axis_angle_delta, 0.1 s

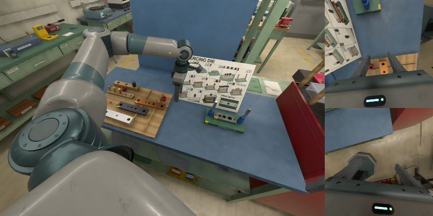R 439 -282 233, 0 0 -100, 0 -100 0, 128. L 569 342 149, 0 0 -100, -92 -38 0, 66. Base. Head 42 48. Camera 114 53 641, 49 44 -75, 67 -74 0

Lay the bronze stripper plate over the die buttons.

right position: 0.0 0.0 0.0; rotation: -0.86 0.50 0.05 0.1
left position: -3.4 6.8 -1.4; rotation: 0.64 0.76 0.03 0.3
